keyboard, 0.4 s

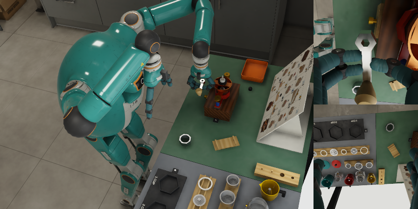R -105 881 795, 1 100 0, 40 0 92, 126, tips 0 -75 146, 12 74 147, -12 74 147. L 50 1214 1129, -3 100 1, 94 3 -34, 9, tips 0 14 129, 12 -13 130, -12 -11 130. Base. Camera 1352, -9 75 65, 99 12 0

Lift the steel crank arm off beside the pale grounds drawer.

L> a42 f79 w10 e2 x9
